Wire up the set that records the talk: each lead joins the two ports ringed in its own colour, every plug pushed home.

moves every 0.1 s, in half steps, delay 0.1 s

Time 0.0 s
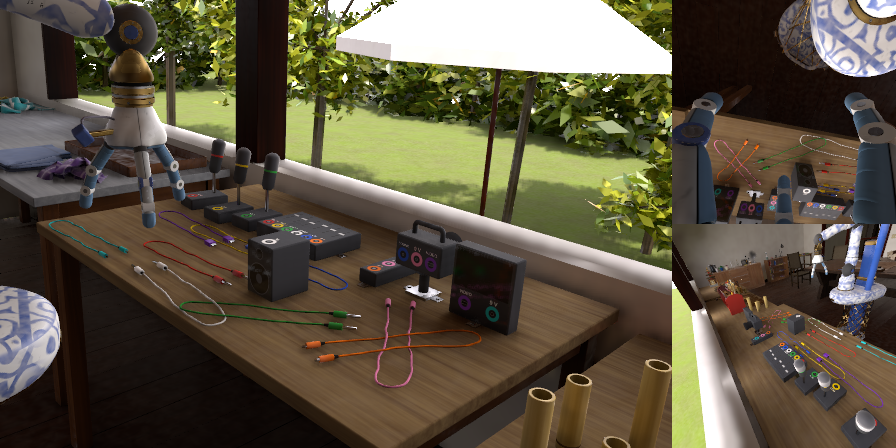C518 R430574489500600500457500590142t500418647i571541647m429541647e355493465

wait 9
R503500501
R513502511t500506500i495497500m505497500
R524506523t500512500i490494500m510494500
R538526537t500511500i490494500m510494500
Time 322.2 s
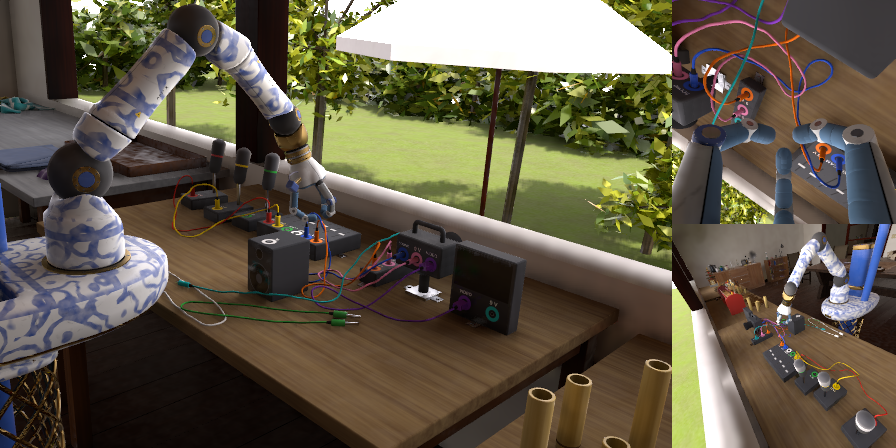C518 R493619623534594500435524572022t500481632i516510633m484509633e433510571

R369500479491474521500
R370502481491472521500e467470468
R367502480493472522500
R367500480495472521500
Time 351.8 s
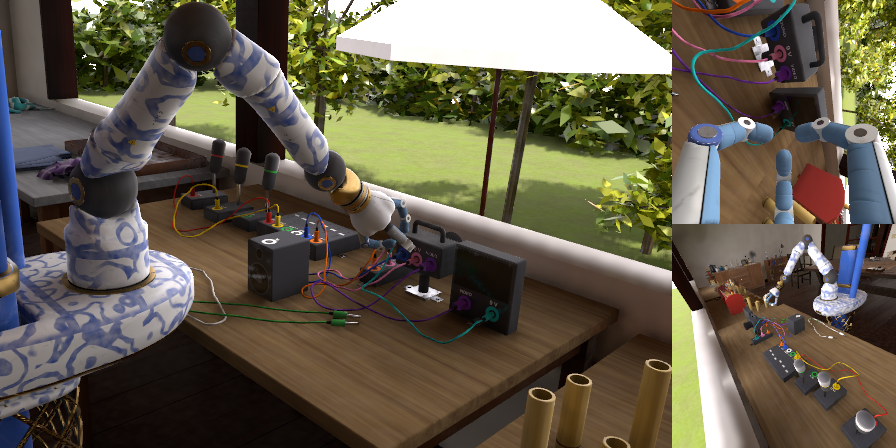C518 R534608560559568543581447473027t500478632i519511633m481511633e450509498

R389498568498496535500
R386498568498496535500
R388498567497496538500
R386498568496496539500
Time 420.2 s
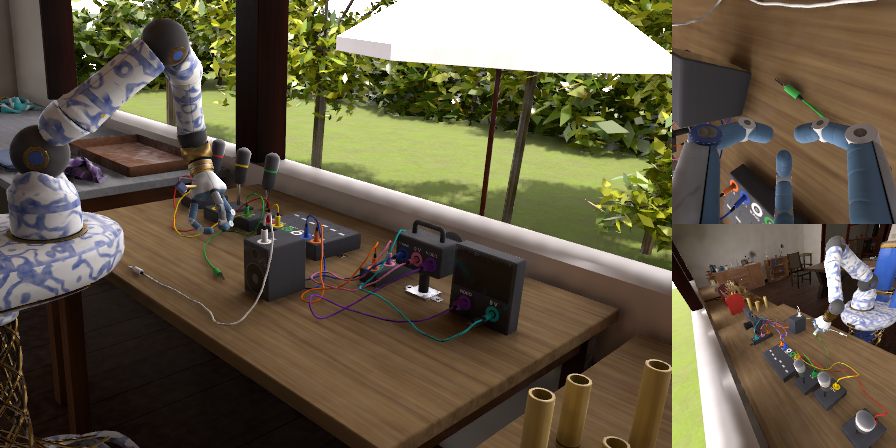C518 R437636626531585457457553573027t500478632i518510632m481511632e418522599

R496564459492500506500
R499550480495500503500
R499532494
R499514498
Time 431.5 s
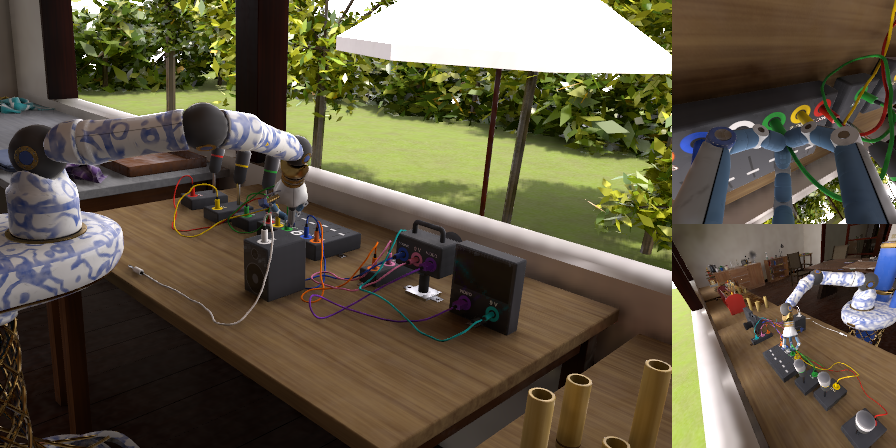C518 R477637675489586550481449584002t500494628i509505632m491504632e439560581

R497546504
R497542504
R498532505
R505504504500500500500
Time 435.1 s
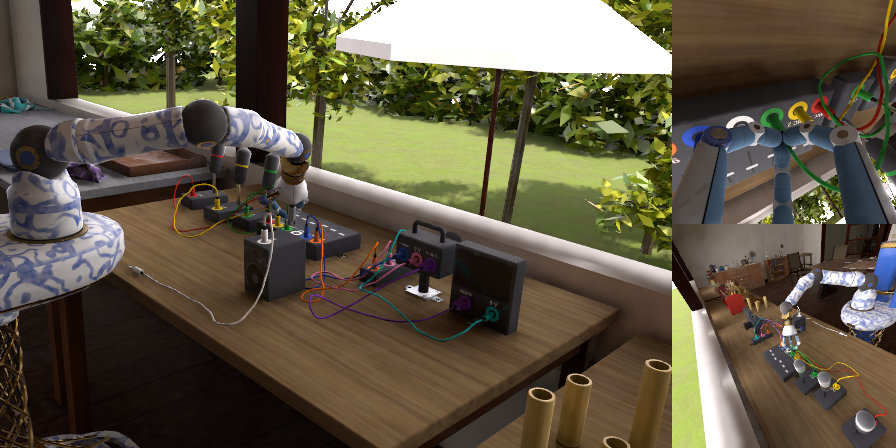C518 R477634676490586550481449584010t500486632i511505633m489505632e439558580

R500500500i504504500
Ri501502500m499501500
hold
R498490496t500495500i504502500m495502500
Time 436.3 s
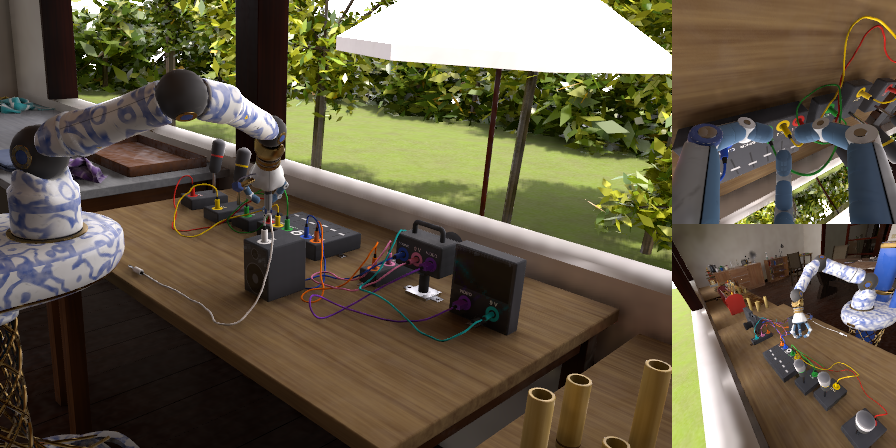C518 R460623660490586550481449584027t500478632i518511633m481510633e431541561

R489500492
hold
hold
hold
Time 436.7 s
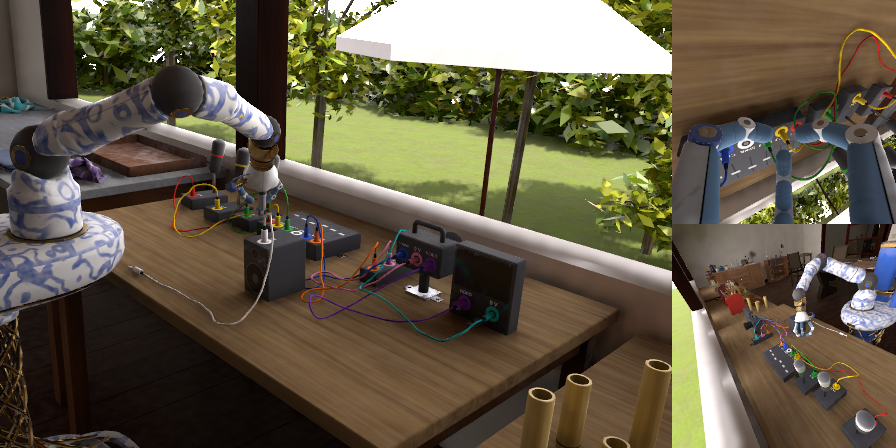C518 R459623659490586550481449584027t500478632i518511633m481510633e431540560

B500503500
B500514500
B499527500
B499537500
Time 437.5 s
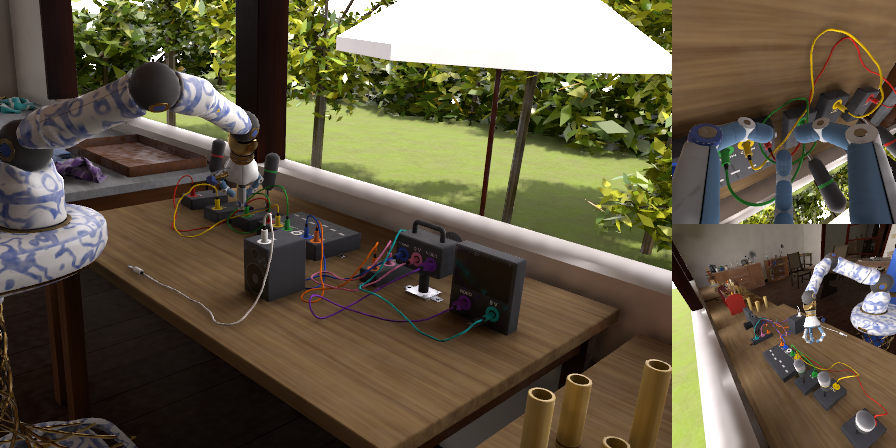C518 R442623676490586550481449584027t500478632i518511633m481510633e414540576

hold
hold
hold
hold
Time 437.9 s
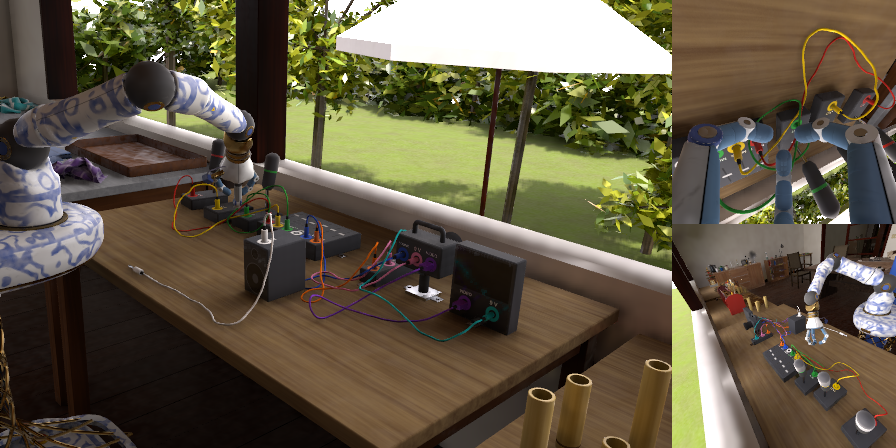C518 R441623676490586550481449584027t500478632i518511633m481510633e413540577

hold
hold
R493488490500502500500
R484480479499504503500
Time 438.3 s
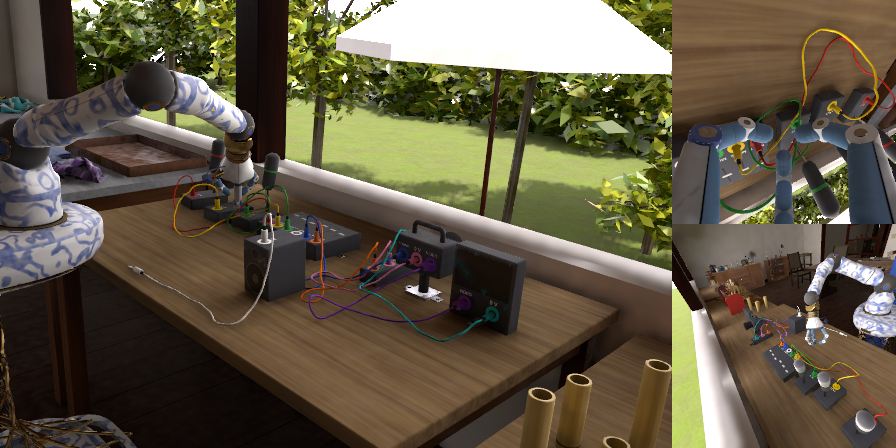C518 R441622676490586550481449584027t500478632i518511633m481510633e413539577

R479484468498512510500
R476492463497520515500
R471498459495528521500
R467502454495536525500
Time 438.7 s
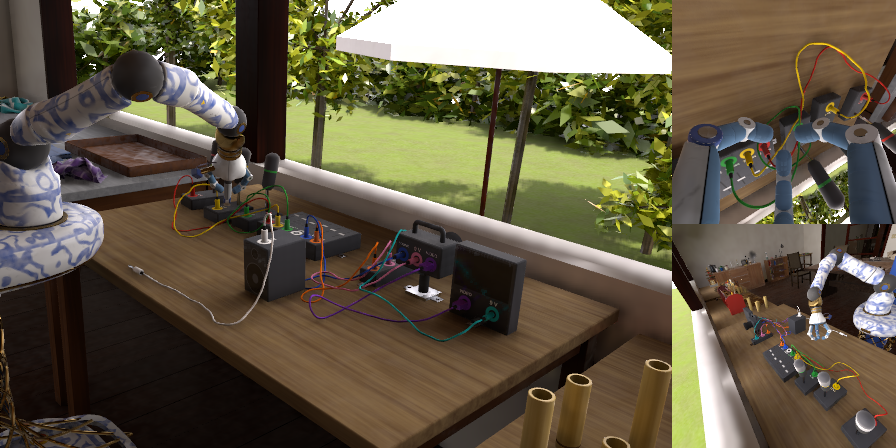C518 R435620668488586550500450587027t500478633i518511633m481510633e408534571

R466504453495540528500
R465506451492544532500
R466508453490546532500
R468508453490546532500
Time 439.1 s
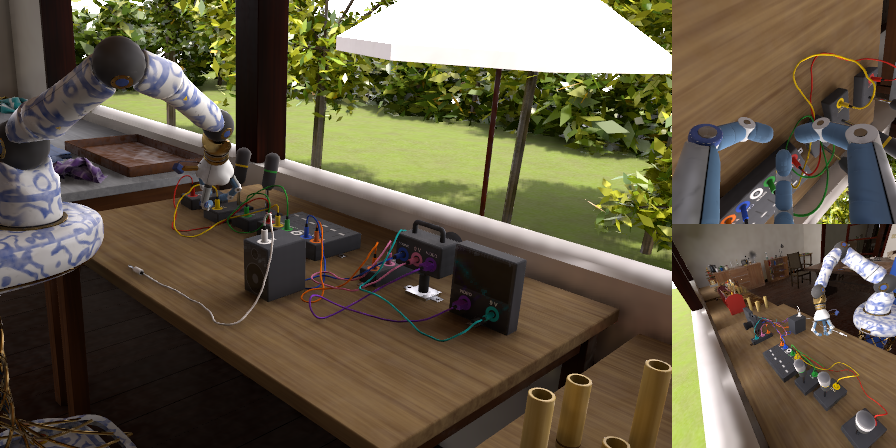C518 R428621657486586549539459583027t500478632i518511633m481510633e401527565

R470508457490546532500
R471508459490546532500e476482485
R471506459488548533500e476484485
R473506458488548533500e476480493
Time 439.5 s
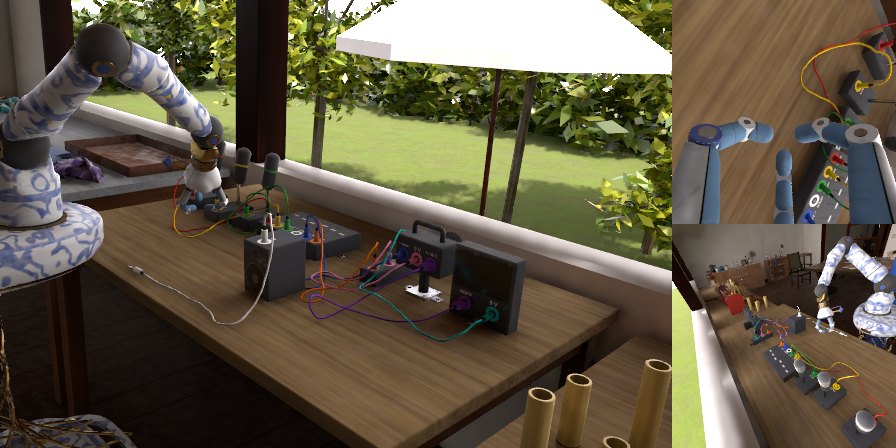C518 R421623647482586548575480563027t500478633i518511633m481510633e395522562

R472506461487546532500
R473506462487546532500
R473506462487546532500
R474506460487546532500
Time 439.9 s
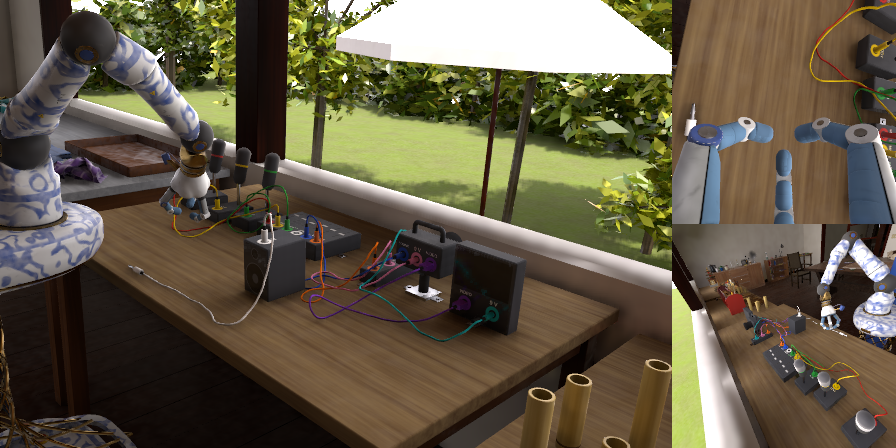C518 R415624638478585547595506532027t500478633i518511633m481510633e389517562

R472508461487546532500
R472508461485546531500
R472510461485546531500
R471512459485546531500
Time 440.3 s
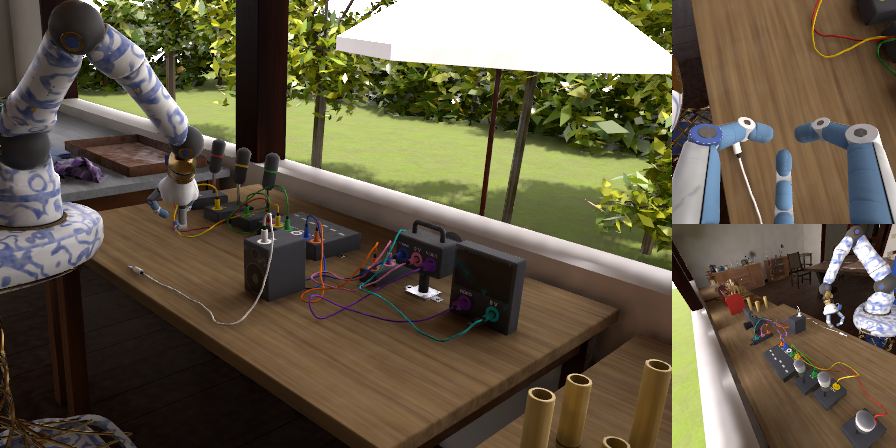C518 R408626629475585547595531494027t500478633i518511633m481510633e384513563

R469514455485546531500
R469516455483546532500e488492499
R469522455482544530500
R467530456484544529500
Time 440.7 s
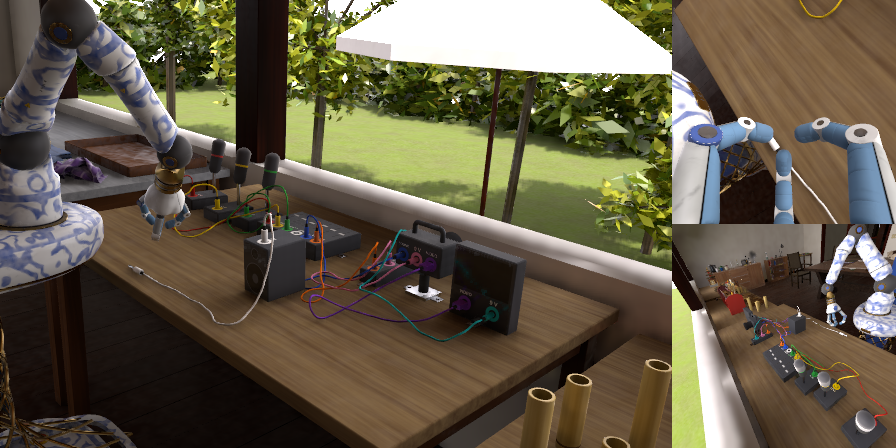C518 R402630619471584546577549458027t500478633i518511633m481510633e382511563

R473536462485540526500
R478540467485534522500
R482544475488524516500
R486544482490518512500
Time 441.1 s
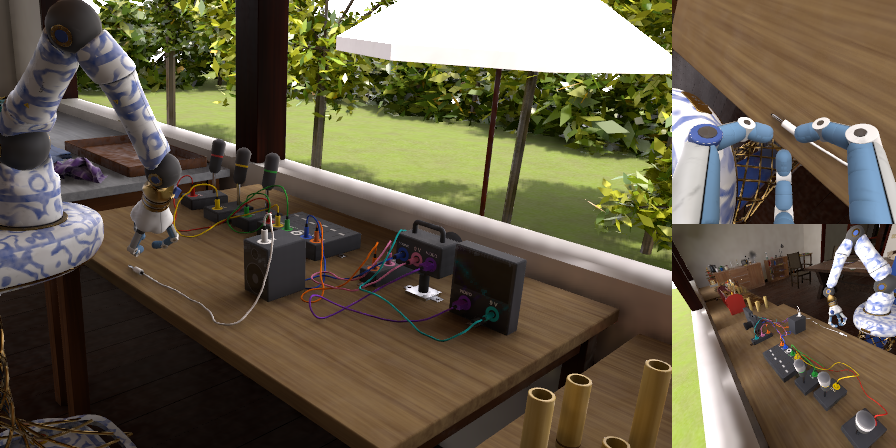C518 R396639612469584545553554435027t500478632i518511633m481510633e386515562

R493540488495510507500
R497534495
R499520498
hold
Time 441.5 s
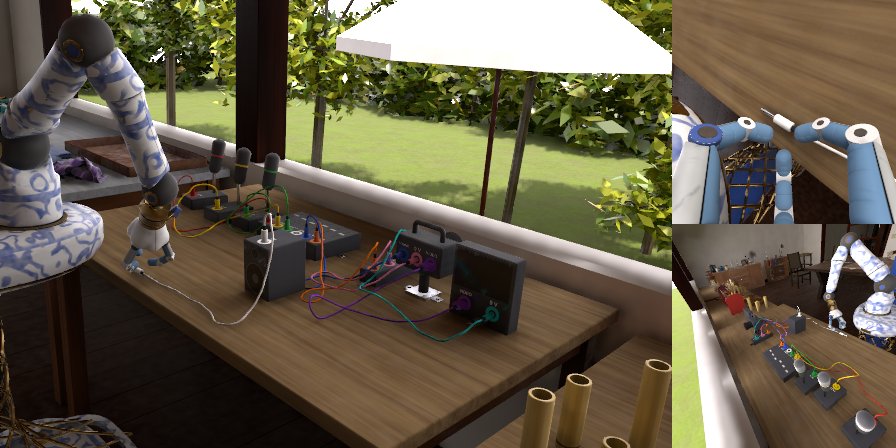C518 R395647610468584545548555432027t500478632i518511633m481510633e391520560

R500500500
hold
hold
R499506503500494500500
R498512508500486500500
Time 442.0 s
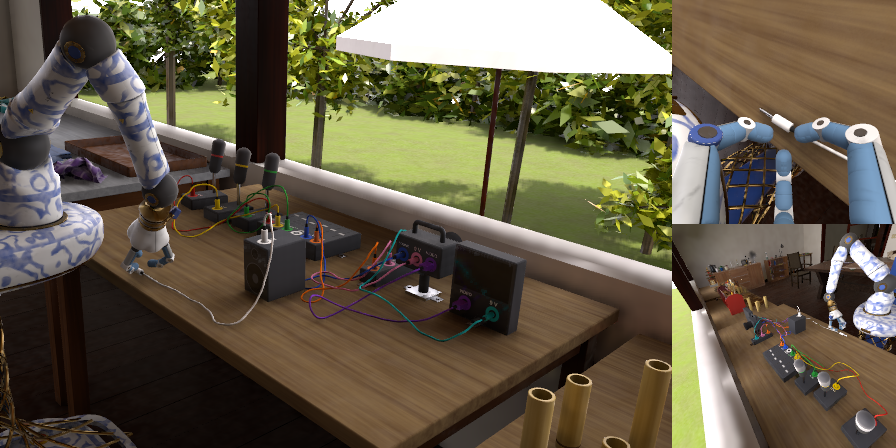C518 R395647610468584544549555432027t500478632i518511633m481510633e392520560

R498516510498482501500
R499518512498480501500
R498518510500484500500
R498518505499490498500
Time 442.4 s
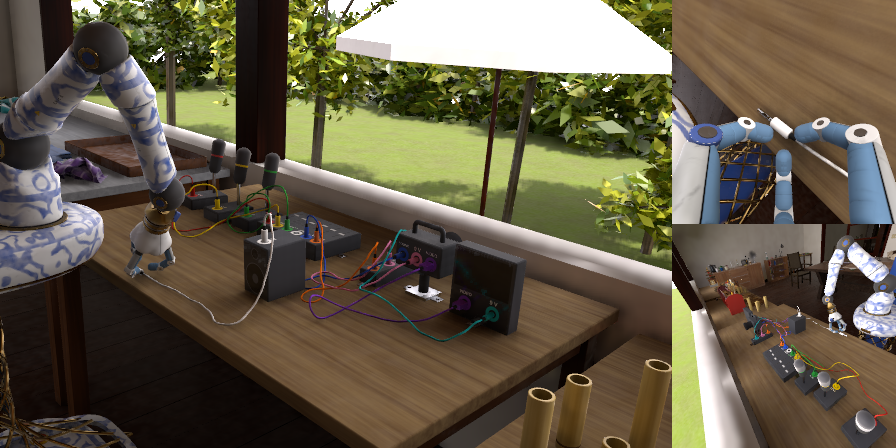C518 R395651612462584539558555439027t500478632i518511633m481510633e397524564

R498516501
R500514500
R500510500500500500500
Rm500502501
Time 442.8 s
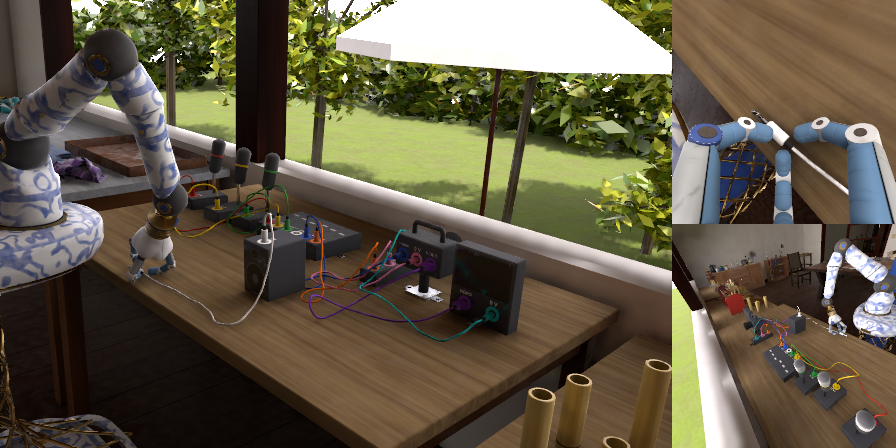C518 R395654612462584538560554441026t500478632i518509632m481508632e399526565

Rm500503501
Ri500503502m500504501
Ri500504502
R497506504m500505502
Rt500503500i498502502m502503501
R497506504t500505500i496500501m504500501
Rt500505500
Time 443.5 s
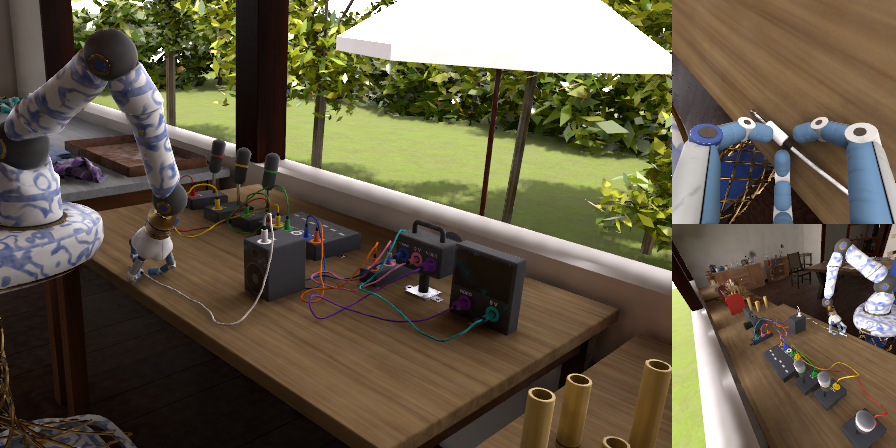C518 R395654612462585537560553440025t500480632i518508632m481508632e399525565

Rt500499500i496499501m504500501
Rt500499500i496499500m505499500
Ri496499500m505499500
Ri495499500
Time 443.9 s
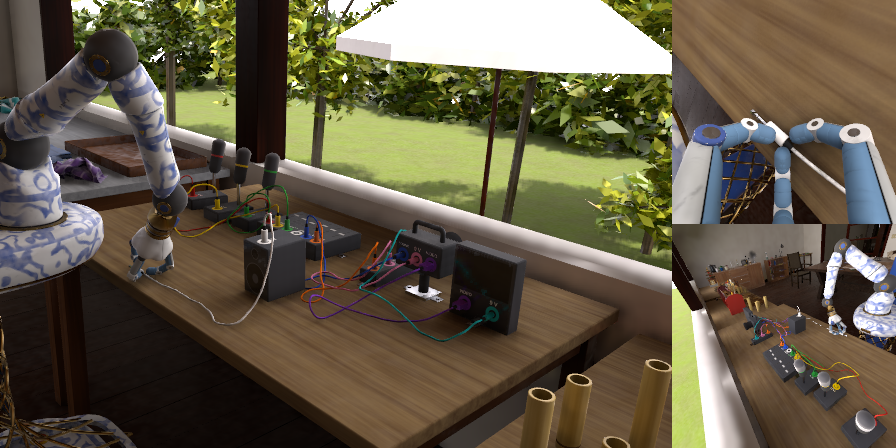C518 R395654613462584538560553441018t500481632i514506632m486506632e399526565

Rm505499501
Ri495500501m500502501
Ri495499501m500502500
hold
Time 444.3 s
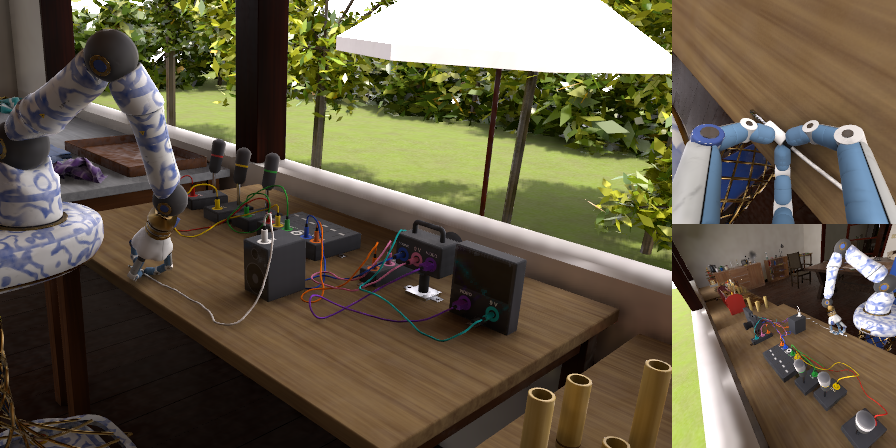C518 R395654613462584537560554441013t500480632i510504633m488505633e399526565

Rt500502500i497500498m504500498
Rt500504498i496499496m507498497
R497492504
R499480503t500503499
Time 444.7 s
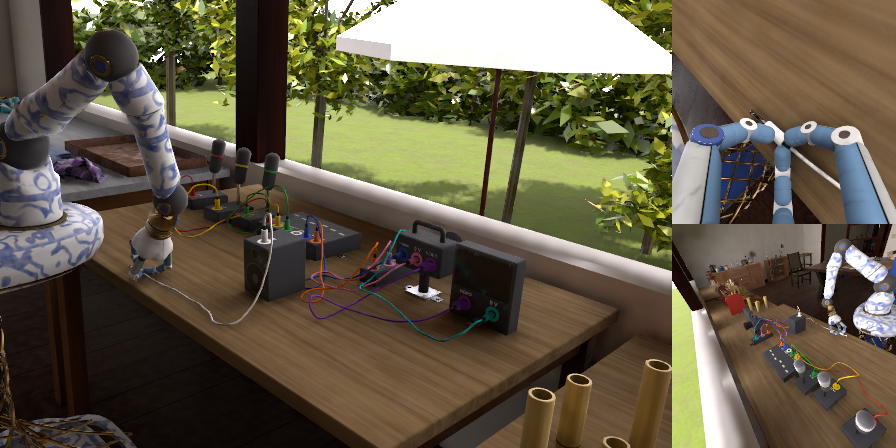C518 R394654613462584538560554441010t500482631i508504632m489505632e399525565

R498468501t500503500i495498498m505498498e478478493
R500464500i494498497m506498497e475476495
R500468500t500503499i493498496m507497496
R500476500t500504499i492497495m508497495
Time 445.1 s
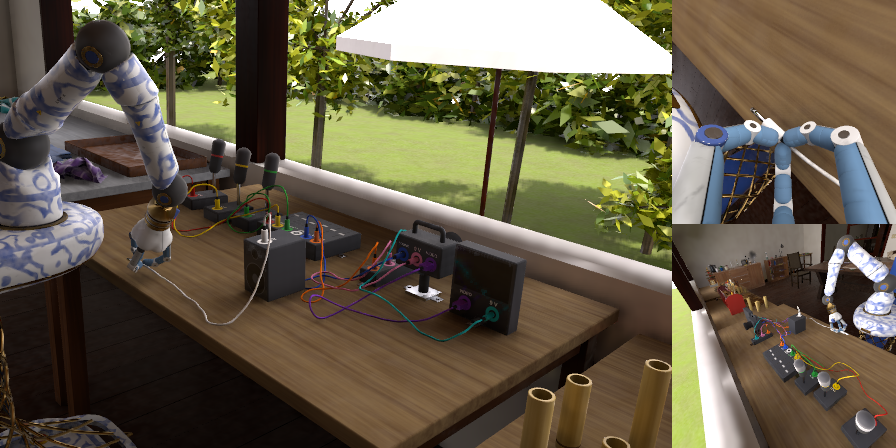C518 R394647613462584538560554441007t500485631i508503632m490504632e394520565

R500486500i491496494m509496494
Ri491497494m509497495
hold
Rt500501500i491498494m509497495
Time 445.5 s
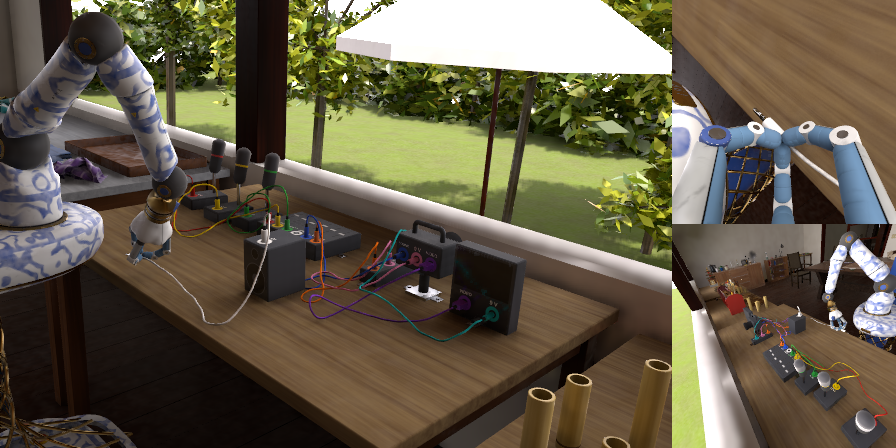C518 R394645613461584538560554441004t500489629i508502632m491503632e393518565

Rt500501500
R500498500i490497494
R504482503502500499500t500501500m509497494
R511464508501498497500m510497494
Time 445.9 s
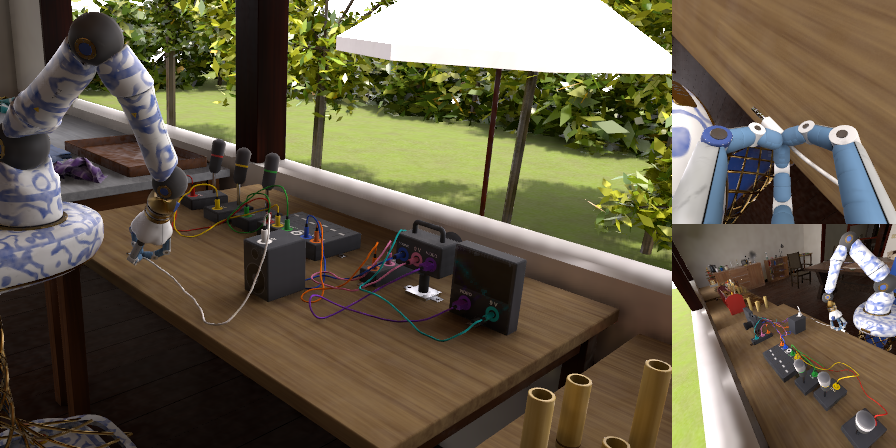C518 R394644613461584538560554441003t500489629i508501633m491502632e392517565

R524454515502496490500t500502500
R538450525502494483500
R554454533505492475500i489497493
R566456542505488468500t500503499i487497492m512496492
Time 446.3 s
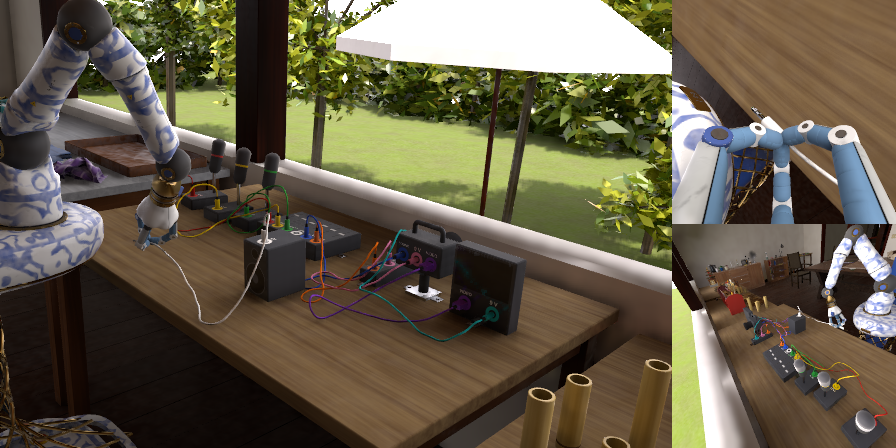C518 R401634617469587538567548444003t500490630i508501633m491502633e384509570

R572460545503486464500t500504498i486496491m513496491
R577464550502482458500i486496490m514495491
R579468551501480454500t500504498i485495490
R579470551497480452500m514495490e489488526
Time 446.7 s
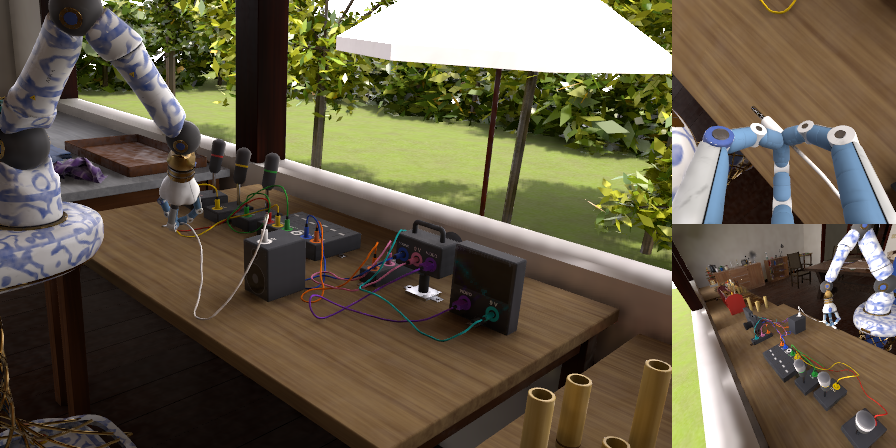C518 R418625628491592537585527454002t500491630i508501634m492502633e380505577

R579472551494480451500t500505498e491488534
R581470550492480447500t500505497i485495489
R579472551488480448500
R577472552486480448500
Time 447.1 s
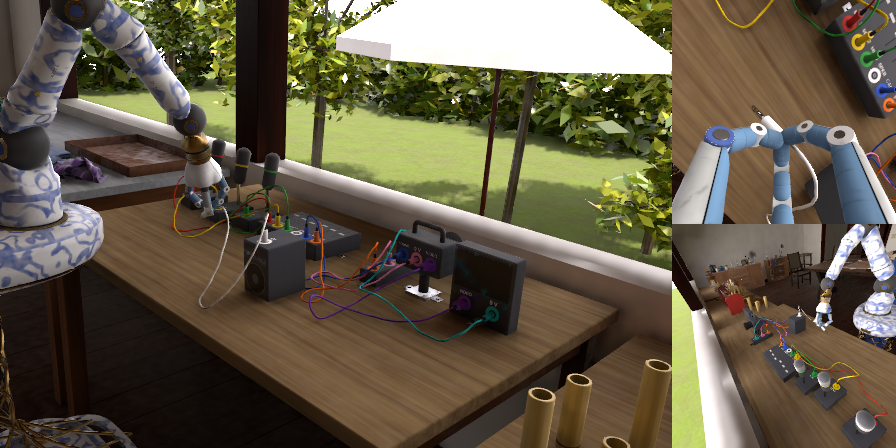C518 R437619639520592533595490469002t500491630i508501634m492501634e378502588

R574474549484480454500
R568476543483484459500
R567476541483486459500
R566476542482488462500
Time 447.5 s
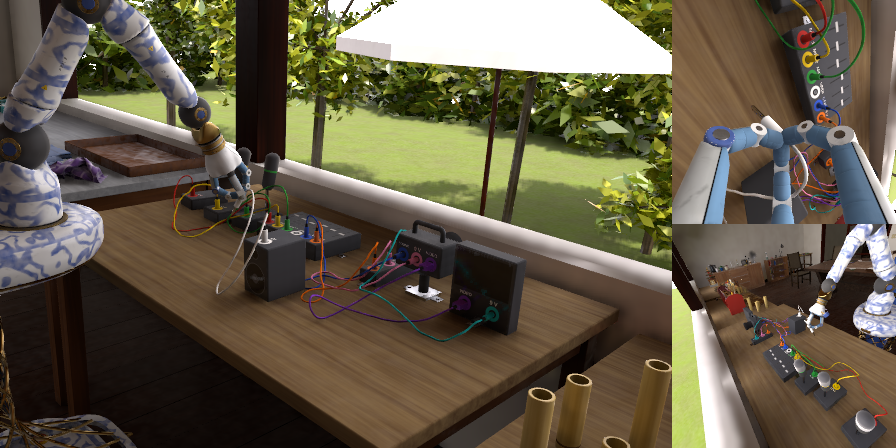C518 R453614650545585527589457485002t500491630i508501634m492501634e376501607

R570474542481488465500
R576474545479490466500
R580484548479492468500
R579504551480492472500
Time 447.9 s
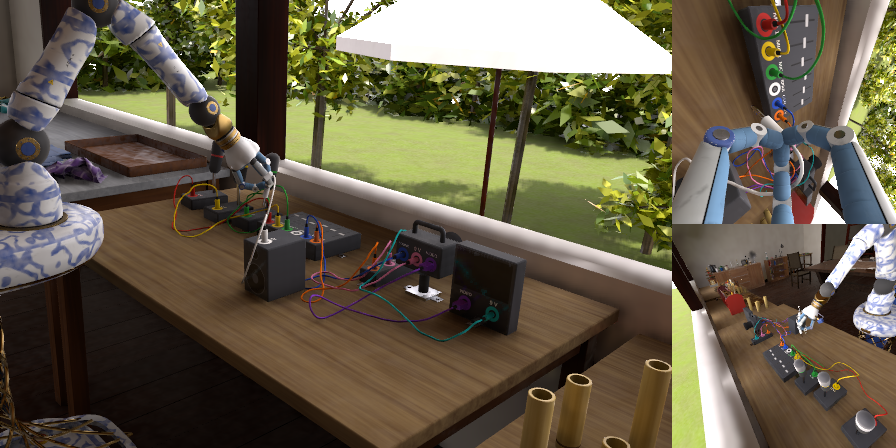C518 R470608660563574521576435500002t500491630i508501634m492501634e374507630

R569530540486496478500
R548556526492498486500
R526568515
R514560504
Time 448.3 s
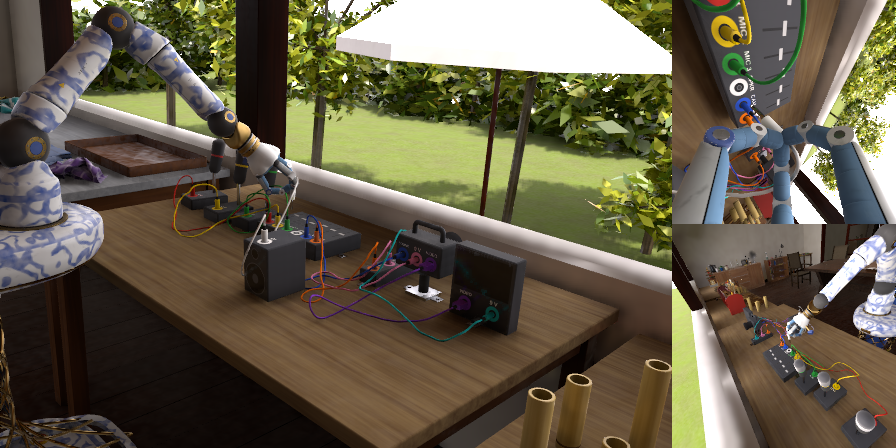C518 R482617668572568518567427509002t500491630i508501634m492501634e379521646

R504540500
R499520498
hold
hold
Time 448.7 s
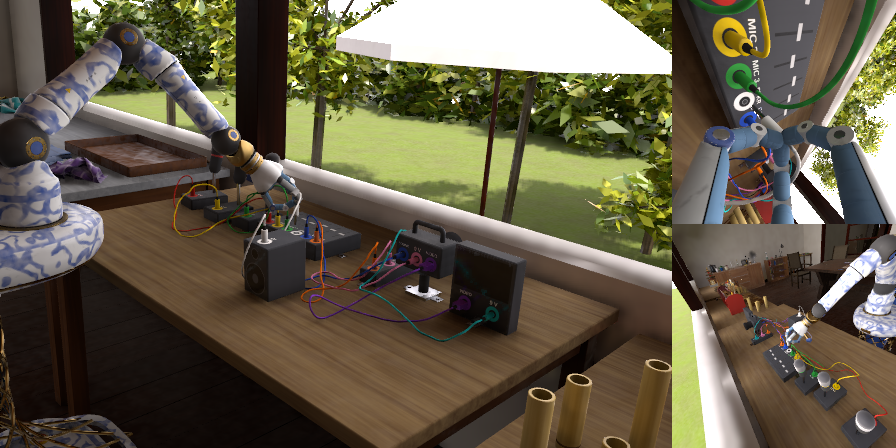C518 R483624669572567518567426509002t500491630i508501634m492501634e380525650

R501500497
hold
hold
R499504498499500498500e494508514
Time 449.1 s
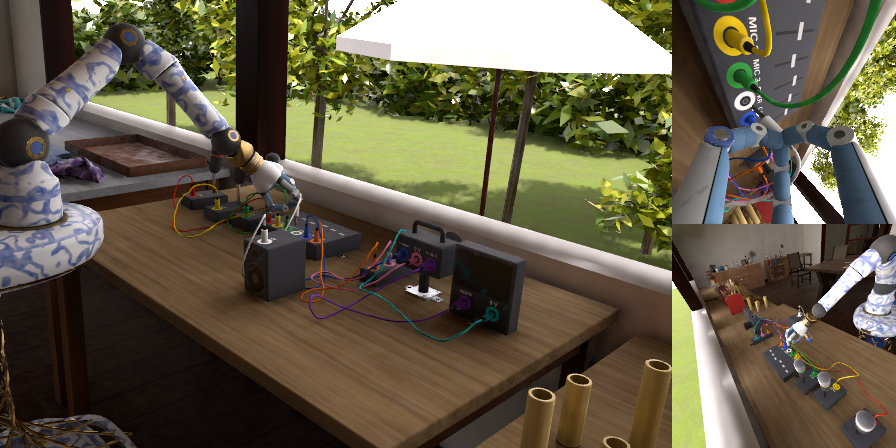C518 R483624668572567518567426509002t500491630i508501634m492501634e380525650

R499506498498500496500
R499508498497500495500
R500506496
R499504498498500496500
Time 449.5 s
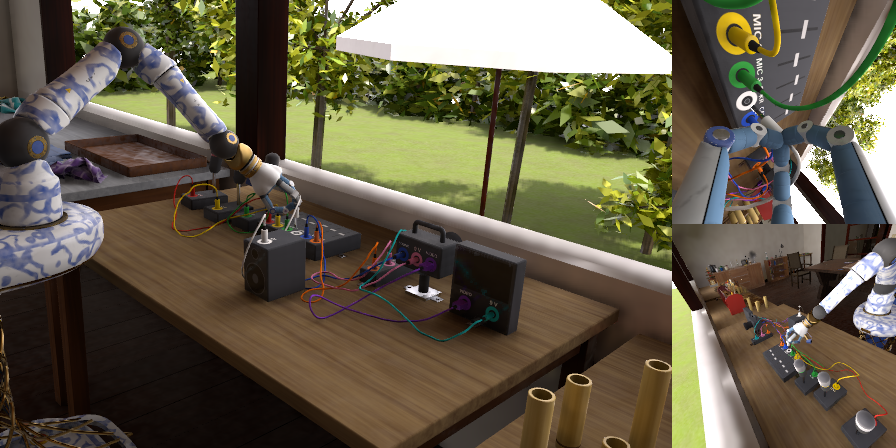C518 R483626668574565517565424510002t500491630i508501634m492501634e379528654

hold
hold
hold
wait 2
R500504500
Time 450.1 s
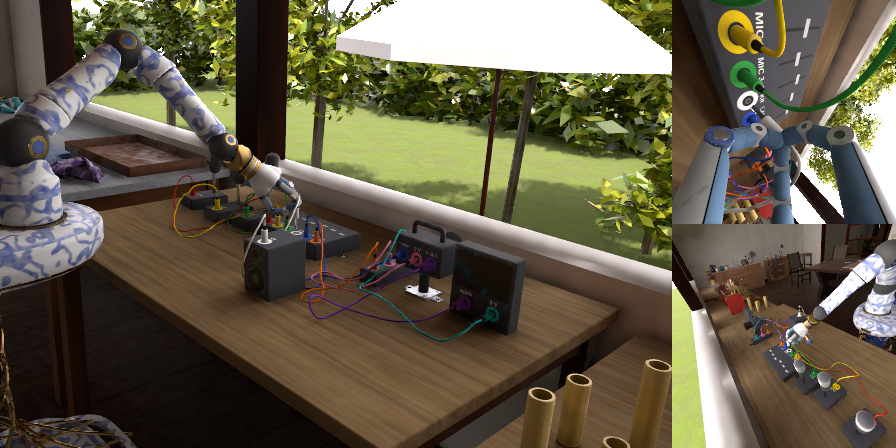C518 R483626668575565516564424510002t500491630i508501634m492501634e378529655

R498508501
R498510501
R498508501
R501506502
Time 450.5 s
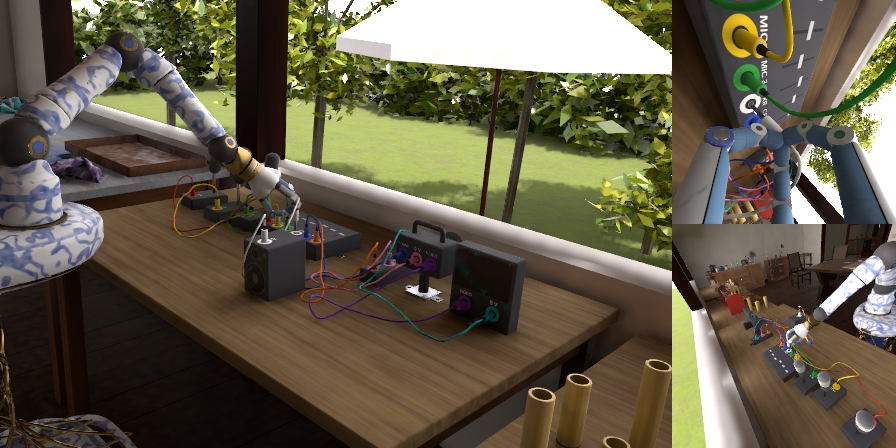C518 R483628668575565516564424510002t500491630i508501634m492501634e378530656

R502506499
R504506498
R504504498
R502504499
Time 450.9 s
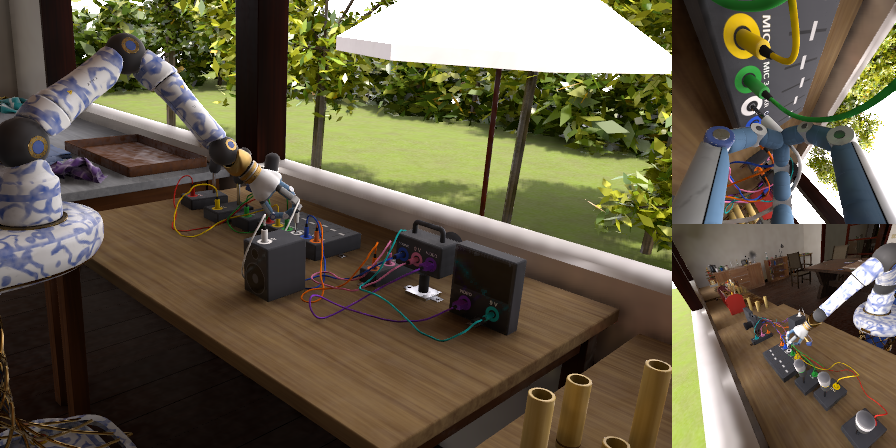C518 R484629668575565516564424510002t500491630i508501634m492501634e379531656

R502504499
R500504500
R498506501
R498510501
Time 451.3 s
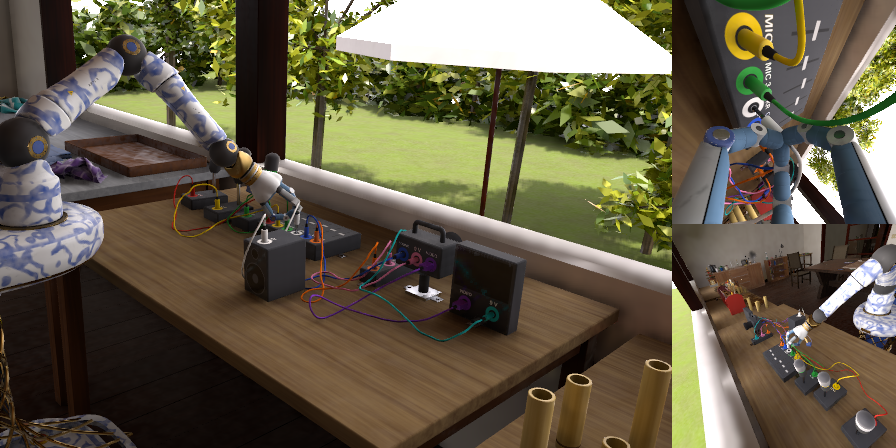C518 R484630668575565516564424510002t500491630i508501634m492501634e379532657

R500510500
R500506500
hold
hold
R500504500499500507500
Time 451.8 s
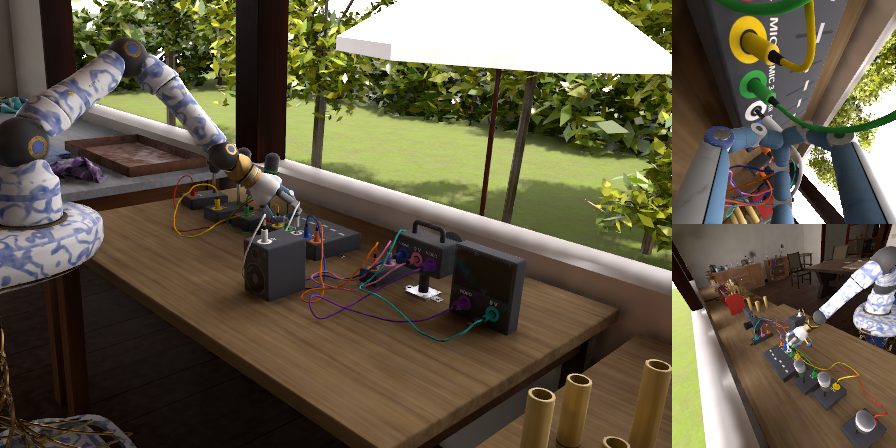C518 R484632668575564516564424510002t500491630i508501634m492502634e379533657

R500504500499500514500
R501506497495500521500m515495490
R502508499494500526500
R504506500495500528500
